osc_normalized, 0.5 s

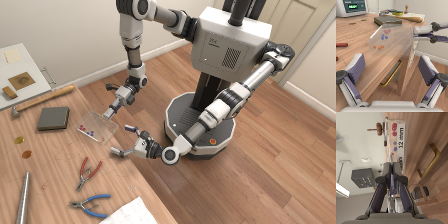R 644 -323 33, 99 -8 -15, -15 1 -99, 3. L 706 -236 15, 7 -100 -7, -100 -7 0, 96. Camera 1018 47 694, -60 -19 -78, -41 91 10

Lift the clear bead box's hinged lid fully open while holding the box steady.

[0.026, 0.056, -0.002, 0.000, 0.004, 0.174, 1.00, 0.000, 0.005, -0.006, 0.000, 0.000, 0.000, -1.00]
